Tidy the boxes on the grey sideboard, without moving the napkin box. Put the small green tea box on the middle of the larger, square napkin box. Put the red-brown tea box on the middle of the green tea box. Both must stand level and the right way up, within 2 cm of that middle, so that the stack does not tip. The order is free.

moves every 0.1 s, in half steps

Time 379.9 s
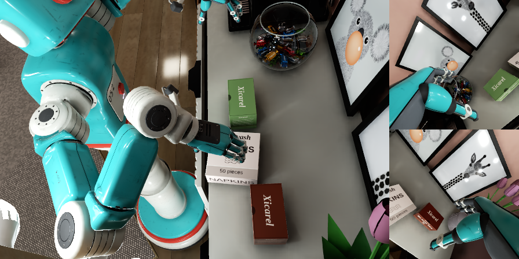C560 R490624308500600500600500497063t510492581i514569582m503570583r492570580l481569568e440615274 L493617378500600500400500503063t510508581i514431582m503430583r492430580l481431568e462604426

R496498502 L496500502
Rt500499500i500502500
Rt500495498i500507497m500504498r500502499
Rt500489494i500513493m500510495r500507496l500504498
Rt500486491i500514491m500514492r500513492l499508494
Rt500487490i500512490m500514490r500514491l498513489
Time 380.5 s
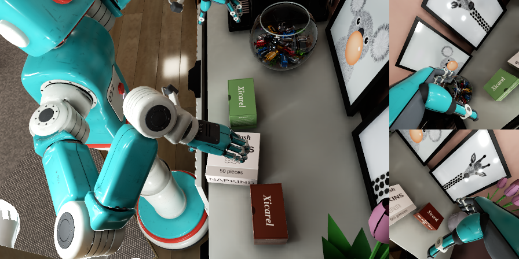C560 R490624308500600500600500497063t510483577i514579578m503578578r492576577l481571566e440615274 L493617378500600500400500503063t510508581i514431582m503430583r492430580l481431568e462604426

Ri500508493l499510490
Ri500505494r500507495
Ri500502497
Ri500501499r500502498l499502497
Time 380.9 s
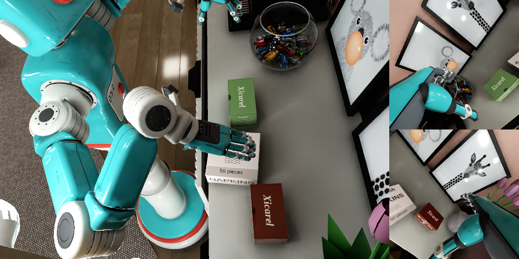C560 R490624308500600500600500497063t510475570i514587570m502587571r492588569l481580558e440615274 L493617378500600500400500503063t510508581i514431582m503430583r492430580l481431568e462604426

R500502504
R507508517503500501500
R520518535505502502500l499502497
R530530559506502504500e543498529
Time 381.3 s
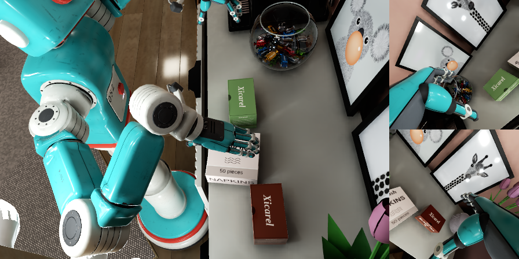C560 R492626311499600502600501496063t510475570i514587570m502588571r492588568l480581557e443616276 L493617378500600500400500503063t510508581i514431582m503430583r492430580l481431568e462604426

R538544582507504506500e554496540
R540556602507504506500e566498556
R536568617504504505500l500502497e570502570
R526576624e565498579
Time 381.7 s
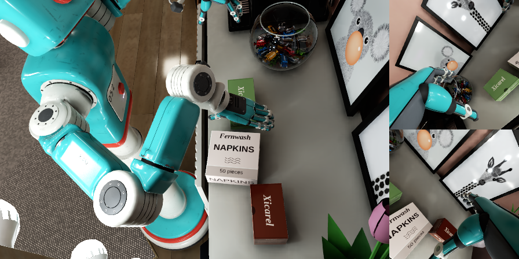C560 R500636328495600506600505494063t510475570i514587570m502588571r492588568l480581557e456615287 L493617378500600500400500503063t510508581i514431582m503430583r492430580l481431568e462604426

R515582624498502496500e558496588 L496498502
R503584618496500491500e550498596
R494582607493498490500l499502498e540502596
R488574592494494487500e527498593
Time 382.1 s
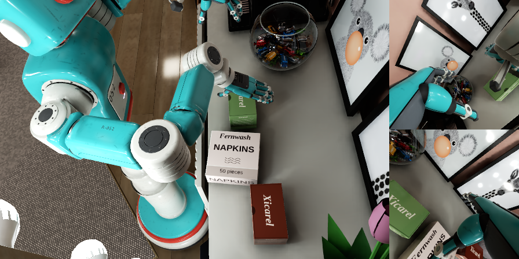C560 R503656357499600503600501493063t510475570i514587570m502588571r492588568l480582556e467614306 L493617379500600500400500503063t510508581i514431582m503430583r492430580l481431568e462604426

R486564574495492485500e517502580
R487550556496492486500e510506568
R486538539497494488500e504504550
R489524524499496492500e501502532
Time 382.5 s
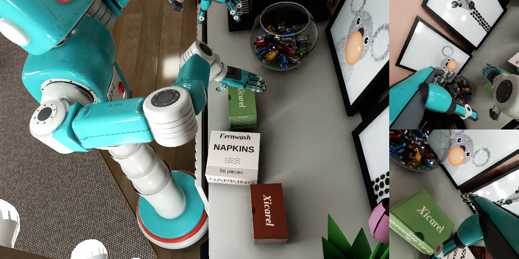C560 R501667370509600500600491499063t510475570i514587570m503588571r492588568l479583554e469615321 L493617379500600500400500503063t510508581i514431582m503430583r492430580l481431568e462604426

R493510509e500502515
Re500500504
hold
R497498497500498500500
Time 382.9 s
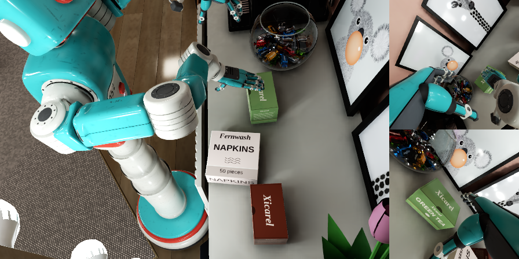C560 R501669371510599500599490500063t510475570i514587570m503588571r492588568l479583554e469614323 L493617379500600500400500503063t510508581i514431582m503430583r492430580l481431568e462604426

hold
R506500499t500504504i500495504m500495504r500495504l502496505
R519504505
R534508509500496500500i500495504m500495504r500495504
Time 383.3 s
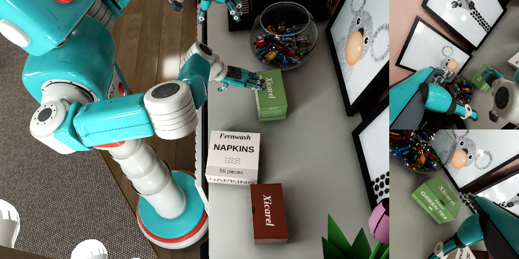C560 R502669372510599500599490500063t510477572i514585572m503585573r492586570l480582556e469615324 L493617379500600500400500503063t510508581i514431582m503430583r492430580l481431568e462604426

R551510513t500502501i500497502r500497502
R553510512502496499500t500502501l500499501
R541508508502496499500i500498501m500499501
R521504504499496498500t500509504i500493503m500496501
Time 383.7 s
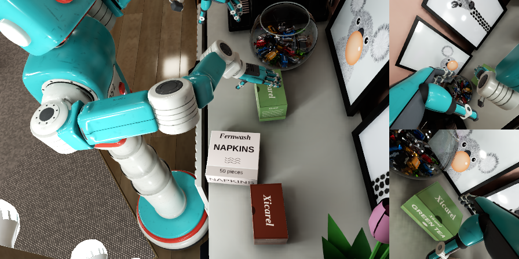C560 R513672375510600501599490503063t510480574i514581575m503582576r492582573l481579560e469619328 L493617379500600500400500503063t510508581i514431582m503430583r492430580l481431568e462604426

R506500499t500501500i500500501m500499500
Rt500499500i500502500m500501500
hold
Rt500498499i500501499m500501500
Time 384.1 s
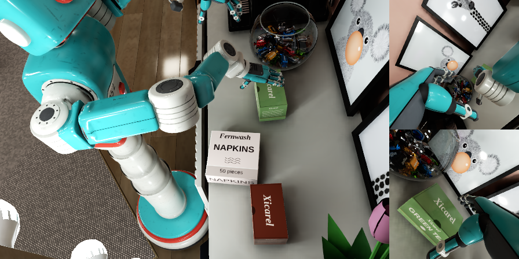C560 R515672375511599500599489505063t510482575i514581576m503582576r492582573l481579560e469619329 L493617379500600500400500503063t510508581i514431582m503430583r492430580l481431568e462604426

hold
hold
R494498496
R491496495
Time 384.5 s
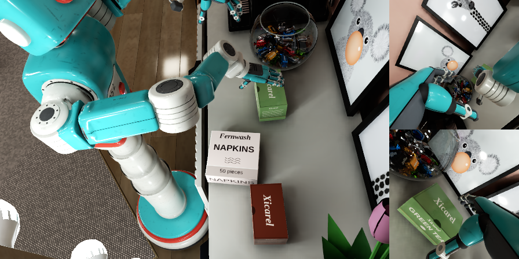C560 R514672375511599500599489505063t510481574i514581575m503581576r492582573l481579560e469619329 L493617379500600500400500503063t510508581i514431582m503430583r492430580l481431568e462604426

hold
hold
hold
R506500499e500518504
R516504502e498526510
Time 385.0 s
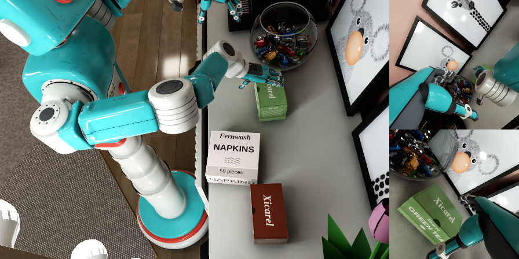C560 R515672375511599500599489505063t510481574i514581575m503581576r492582573l481579560e469620329 L493617379500600500400500503063t510508581i514431582m503430583r492430580l481431568e462604426

R520516502e496536517
R518526501500502500500e494540520
R509530500e493538518
R501528497e494530511
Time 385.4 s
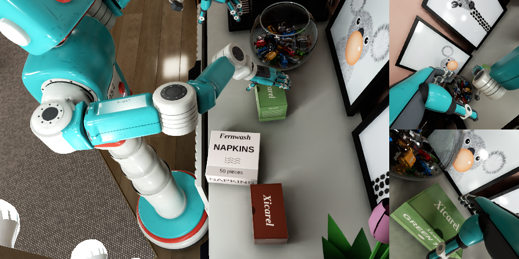C560 R519677376510599500599490504063t510481574i514581575m503581576r492582573l481579560e468627332 L493617379500600500400500503063t510508581i514431582m503430583r492430580l481431568e462604426

R497520497e494524507
R497512497
R497506497
hold
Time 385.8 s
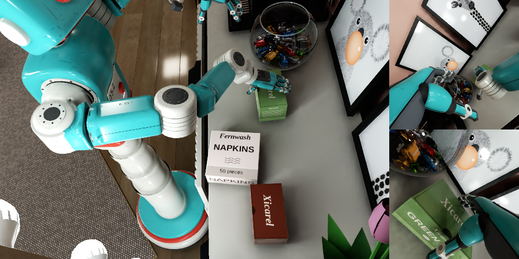C560 R519680376510599500599490504063t510481574i514581575m503581576r492582573l481579560e468630333 L493617379500600500400500503063t510508581i514431582m503430583r492430580l481431568e462604426

hold
hold
Rt500503503i500494504m500495504r500495503l501496504
hold
Rt500503502m500494503r500495503l500496504
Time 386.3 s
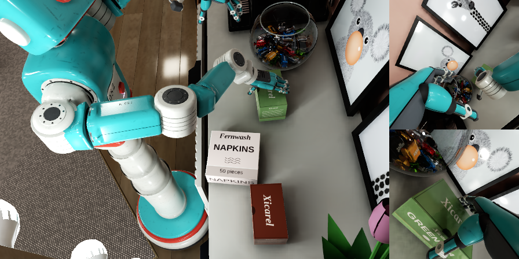C560 R519680376510599500599490504063t510483577i514577578m503577579r492578576l482575563e468631333 L493617379500600500400500503063t510508581i514431582m503430583r492430580l481431568e462604426

Rt500503501m500493503r500496503l500496503
Rt500503501i500499500m500493503r500496503l500491506
Ri500500499r500496503l500493505
Rt500503501m500495501r500495503
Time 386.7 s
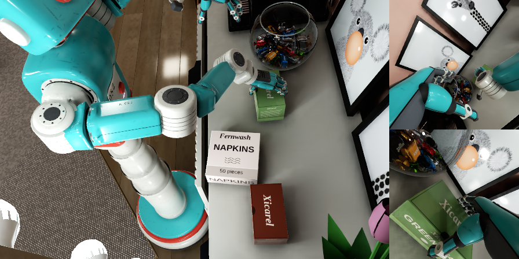C560 R519680376510599500599490504063t510486578i514575579m503571582r492574579l481568568e468630333 L493617379500600500400500503063t510508581i514431582m503430583r492430580l481431568e462604426

Rt500503502i500501500m500495501r500494502l500498501
Rt500503502i500503499r500494501l500497502
Rt500504502m500499500r500494500
Rt500505501i500499500m500498500r500500499l500501500
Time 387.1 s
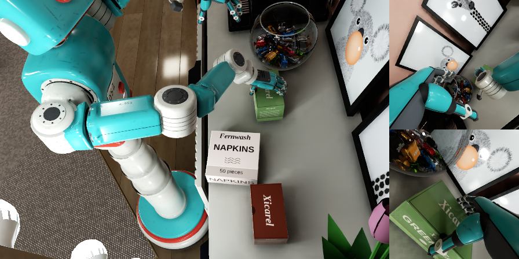C560 R519680376511599500599489504063t510488579i514578577m503569583r492568580l481566569e468630333 L493617379500600500400500503063t510508581i514431582m503430583r492430580l481431568e462604426

Rt500510502i500495502m500497500r500499500
Rm500496501r500498501
Ri500496502m500494501r500495501l500499500
Rr500496501
Rt499504501
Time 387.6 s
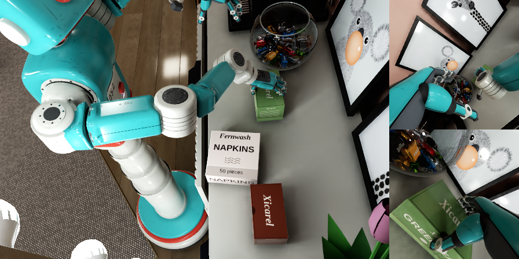C560 R519680376511599500599489504063t511492580i514572580m502568583r491569580l482565570e468630333 L493617379500600500400500503063t510508581i514431582m503430583r492430580l481431568e462604426

Rt498504501l500501500
R493494494r501496501
R491486489
R488468481e507490471
R483450475
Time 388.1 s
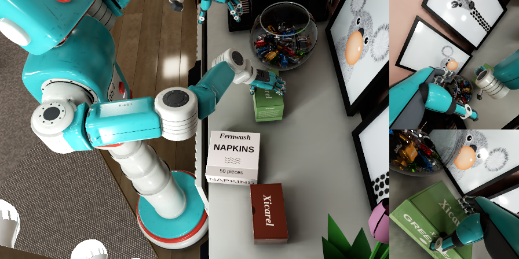C560 R518677374510599500599490504063t510492580i514572580m502568583r492569580l481566569e468629329 L493617379500600500400500503063t510508581i514431582m503430583r492430580l481431568e462604426

R476436465
R468428451500502500500
R461432436500504500500
R455444426500508500500t497503501m501494500
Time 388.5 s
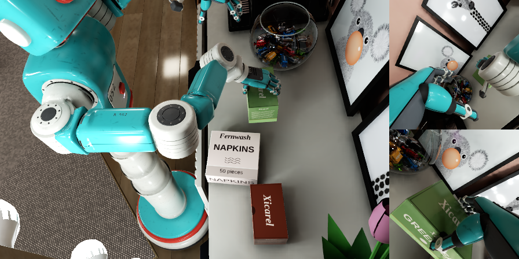C560 R513663364511599500599489502063t510492581i514572580m502568583r492569580l481566569e469620315 L493617379500600500400500503063t510508581i514431582m503430583r492430580l481431568e462604426

R450460419501510502500
R447478414500512500500
R447492412500512500500
R447502414500510500500
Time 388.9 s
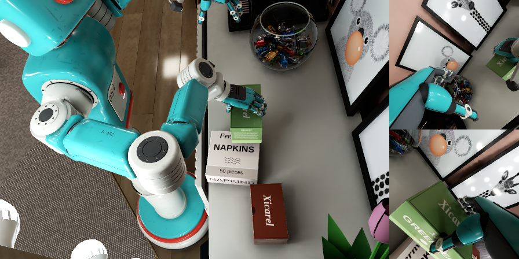C560 R503658349511599499599489495063t509490580i514572580m503568583r492568580l481566569e463616297 L493617379500600500400500503063t510508581i514431582m503430583r492430580l481431568e462604426

R451512423501508502500
R461522441500506500500
R474526459498504501500t500505501m500495500r500496501
R483522477
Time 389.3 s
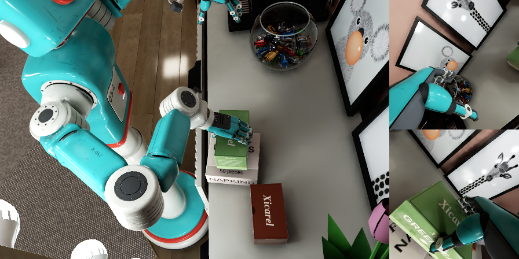C560 R495661334511599499599489490063t509490580i514572580m503568583r492569580l481566569e455618286 L493617378500600500400500503063t510508581i514431582m503430583r492430580l481431568e462604426

R491514489
R494506496
hold
hold
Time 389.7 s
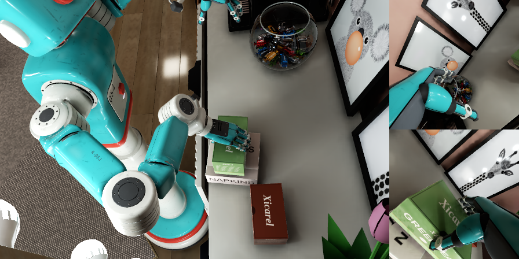C560 R493664332510599499599490489063t511492581i514572580m503569582r492569580l481566569e454619284 L493617378500600500400500503063t510508581i514431582m503430583r492430580l481431568e462604426

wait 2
R499498503
R502498504
hold
Rt497504500i500499500m501493500
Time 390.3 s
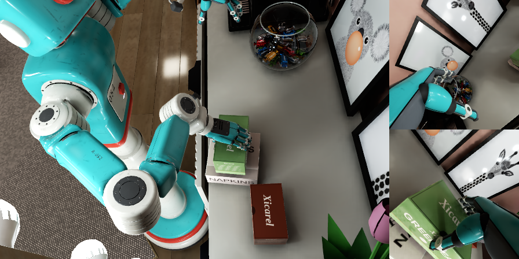C560 R494664332510599499599490489063t511492581i514572580m503569582r492569580l481566569e455619285 L493617378500600500400500503063t510508581i514431582m503430583r492430580l481431568e462604426

R496500502
hold
hold
R497502499
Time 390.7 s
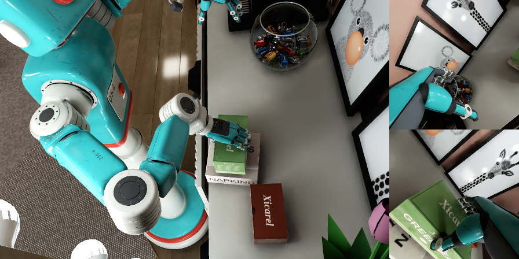C560 R494664332510599499599490489063t510493580i514572580m503568582r492569580l481566569e455620285 L493617378500600500400500503063t510508581i514431582m503430583r492430580l481431568e462604426

R497506499
R496508500
R496508500
R496506500
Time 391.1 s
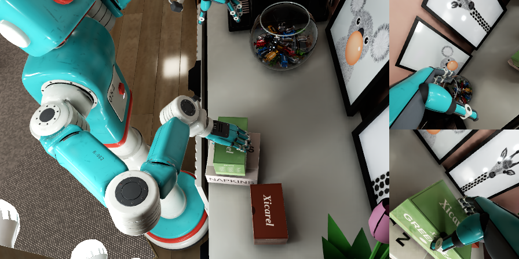C560 R493666332510599499599490489063t510493580i514572580m503568582r492569580l481566569e455621285 L493617378500600500400500503063t510508581i514431582m503430583r492430580l481431568e462604426

R498506501
R498506501
R498506501
R496506500
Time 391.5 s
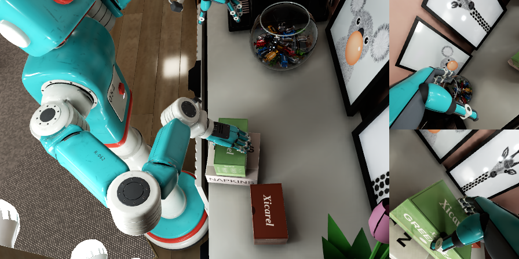C560 R494667332510599499599490489063t510493580i514572580m503568582r492569580l481566569e455621285 L493617378500600500400500503063t510508581i514431582m503430583r492430580l481431568e462604426

R496506500
R498506501
R498498501t499503501m500493501
hold
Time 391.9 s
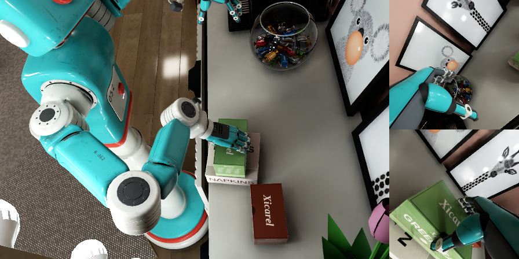C560 R493668332510599498599490489063t510492580i514572580m503568582r492569580l481567569e455622285 L493617378500600500400500503063t510508581i514431582m503430583r492430580l481431568e462604426

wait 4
Rt500503501m500496501r500498501
Rt500501500m500499500r500499500
Rt500498499i500502499m500501500r500501500l500501499
Rt500496498i500504498m500503499r500503499l500503498
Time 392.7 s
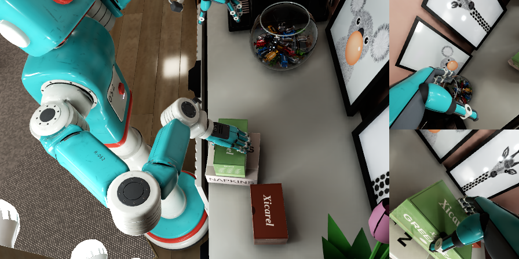C560 R493668332510599499599490489063t510490580i514572579m503570583r492570580l482567569e455622285 L493617378500600500400500503063t510508581i514431582m503430583r492430580l481431568e462604426

Rt500494498i500506497m500505498r500505498l500504497
Rt499496498i500501499l500504497
Ri500500501m500507496r500507496l500507495
Rt499499499i500501500
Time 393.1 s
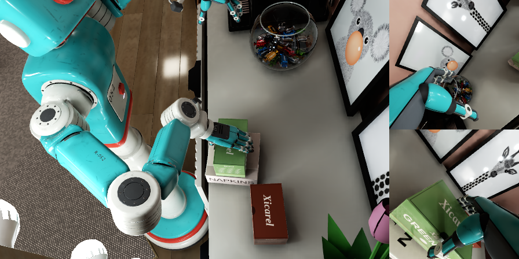C560 R493668332510599499599490489063t509486578i514575578m503576580r492576577l482573564e455622285 L493617378500600500400500503063t510508581i514431582m503430583r492430580l481431568e462604426

Rt499498499
Ri500502499
Rt500499499l500501499
Rt501499500
hold
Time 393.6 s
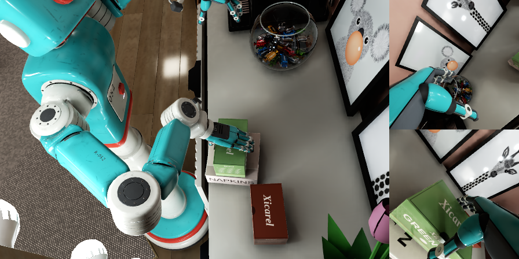C560 R493668332510599499599490489063t509484577i514578577m503578578r492579576l482576562e455622285 L493617378500600500400500503063t510508581i514431582m503430583r492430580l481431568e462604426

Rt501500500
hold
R498496501t500497498i500503498m500503498r500503498l499502498
R498486501
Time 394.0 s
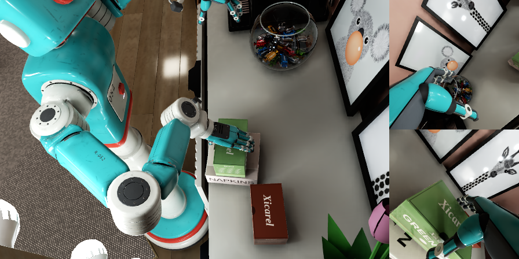C560 R494667332510599499599490489063t510482576i514579577m503580577r492580575l481577561e455621285 L493617378500600500400500503063t510508581i514431582m503430583r492430580l481431568e462604426

R496472500t499497498i500503498
R497454499t500499499r500501499l500501499
R501442493
R510442472
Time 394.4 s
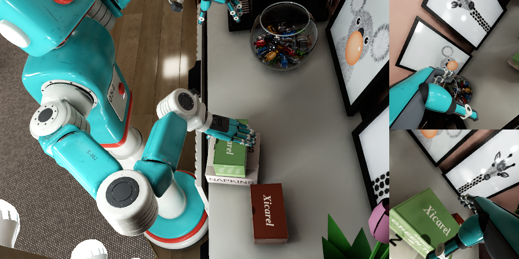C560 R494657330510599499599490490063t510481575i514581575m503581576r492582573l481579559e454617284 L493617378500600500400500503063t510508581i514431582m503430583r492430580l481431568e462604426

R518454455
R520472450
R516488456
R511496469
